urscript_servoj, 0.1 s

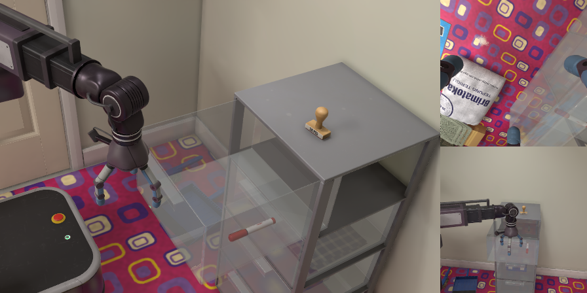R joints 67 52 52 0 -90 -67, 267 -500 187, 0 0 -100, 100 0 0, 120, tips 0 -68 147, 59 34 147, -59 34 147. Torso joints 618. Camera -43 -1296 1031, 43 64 -64, 86 -51 7
servoj([1.1619, 0.052, 0.052, -0.0007, -1.5697, -1.1618])
rq_move(40)
set_thumb([0.000, -0.068, 0.147])
set_index([0.059, 0.034, 0.147])
set_middle([-0.059, 0.034, 0.147])
set_torso([0.618])

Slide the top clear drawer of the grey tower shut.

servoj([1.1550, 0.053, 0.053, -0.0006, -1.5697, -1.1549])
rq_move(39)
